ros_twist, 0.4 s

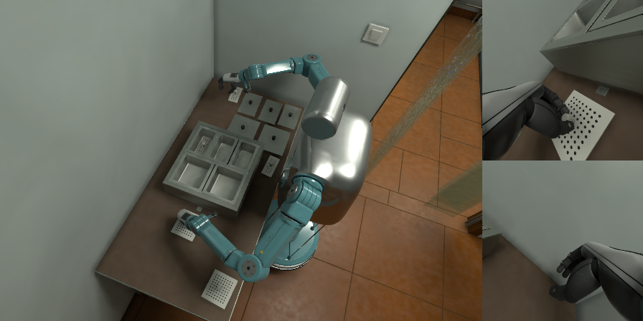R 579 -335 208, 21 0 -98, 98 0 21, 29, tips 15 25 125, 21 69 126, 4 68 125. L 483 354 38, 0 0 -100, -95 31 0, 12, tips 15 -32 125, 21 -62 125, 4 -58 125. Base. Camera 171 756 1426, 13 -50 -86, -93 -35 7

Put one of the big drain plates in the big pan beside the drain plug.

right_twist: {linear: {x: 0.000, y: 0.000, z: 0.000}, angular: {x: 0.00, y: 0.00, z: 0.00}}
right_gripper: {position: 0.029}
right_thumb: {thumb_x: 0.000, thumb_y: 0.000, thumb_z: 0.000}
right_index: {index_x: 0.000, index_y: 0.000, index_z: 0.000}
right_middle: {middle_x: 0.000, middle_y: 0.000, middle_z: 0.000}
left_twist: {linear: {x: 0.001, y: -0.001, z: 0.096}, angular: {x: 0.00, y: 0.00, z: 0.00}}
left_gripper: {position: 0.000}
left_thumb: {thumb_x: 0.000, thumb_y: -0.006, thumb_z: -0.001}
left_index: {index_x: 0.000, index_y: 0.006, index_z: -0.001}
left_middle: {middle_x: -0.001, middle_y: 0.006, middle_z: 0.000}
cmd_vel: {linear: {x: 0.000, y: 0.000}, angular: {z: 0.000}}
